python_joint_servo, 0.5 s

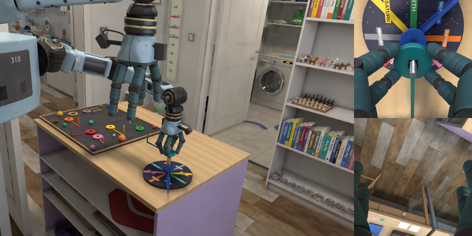R joints 128 4 -124 44 -44 100 122, 562 -92 1219, 0 0 -100, 0 100 0, 112, tips 19 -66 131, 19 66 131, -19 66 131, -19 -66 131. L joints 65 58 -73 85 -103 84 -89, 510 350 890, 0 0 -100, -41 -91 0, 28, tips 19 22 130, 19 -22 131, -19 -23 131, -19 23 130. Torso joints 725. Base. Camera 791 -602 1400, -25 90 -35, 95 30 9
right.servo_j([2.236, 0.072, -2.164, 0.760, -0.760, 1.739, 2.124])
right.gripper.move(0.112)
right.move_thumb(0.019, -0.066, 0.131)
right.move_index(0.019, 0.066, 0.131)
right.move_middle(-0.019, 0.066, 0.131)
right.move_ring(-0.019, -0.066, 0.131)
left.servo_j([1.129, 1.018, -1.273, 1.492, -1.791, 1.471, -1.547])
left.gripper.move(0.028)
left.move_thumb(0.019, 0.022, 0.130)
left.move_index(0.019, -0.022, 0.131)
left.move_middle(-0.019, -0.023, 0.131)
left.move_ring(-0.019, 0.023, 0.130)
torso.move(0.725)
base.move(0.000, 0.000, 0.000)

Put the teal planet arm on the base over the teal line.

right.servo_j([2.234, 0.071, -2.164, 0.758, -0.760, 1.740, 2.123])
left.servo_j([1.041, 0.966, -1.309, 1.400, -1.834, 1.343, -1.572])
left.gripper.move(0.013)
left.move_thumb(0.019, 0.013, 0.127)
left.move_index(0.018, -0.005, 0.125)
left.move_middle(-0.020, -0.008, 0.126)
left.move_ring(-0.020, 0.006, 0.125)
